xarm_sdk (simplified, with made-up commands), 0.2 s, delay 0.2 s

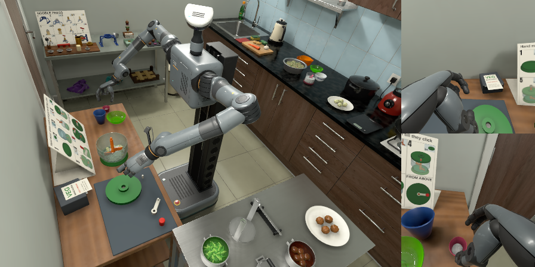R 433 -441 885, 21 36 -91, 88 -48 1, 61, tips 17 8 123, 27 85 125, 6 86 124, -13 41 66. L 516 302 1026, 18 -45 -88, -93 -36 0, 21, tips 17 -20 107, 26 -72 109, 6 -44 75, -13 -40 66. Base. Camera 697 1022 1892, -45 -60 -66, -86 50 12
right.set_servo_cartesian([433.1, -441.1, 884.6, 179.2, -24.3, 61.7])
right.set_gripper_position(538)
right.move_thumb(17.0, 8.2, 123.3)
right.move_index(27.1, 85.3, 124.7)
right.move_middle(5.6, 85.5, 124.4)
right.move_ring(-13.1, 40.5, 66.4)
left.set_servo_cartesian([516.3, 301.9, 1026.4, -179.8, -28.8, -68.9])
left.set_gripper_position(186)
left.move_thumb(17.4, -20.3, 107.4)
left.move_index(26.3, -72.0, 108.5)
left.move_middle(5.6, -43.7, 74.7)
left.move_ring(-13.1, -40.4, 66.3)
base.move(0.0, 0.0, 0.0)

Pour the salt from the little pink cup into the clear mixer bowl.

right.set_servo_cartesian([433.7, -439.1, 872.4, 179.1, -24.3, 61.8])
right.set_gripper_position(537)
right.move_thumb(17.1, 9.0, 123.3)
right.move_index(26.7, 84.8, 124.6)
right.move_middle(5.6, 85.0, 124.4)
right.move_ring(-13.4, 40.3, 66.1)
left.set_servo_cartesian([516.3, 301.8, 1026.4, -179.9, -28.8, -68.9])
left.move_thumb(17.2, -20.9, 107.9)
left.move_index(25.8, -72.1, 108.5)
left.move_middle(5.6, -43.7, 74.8)
left.move_ring(-13.4, -40.7, 66.1)
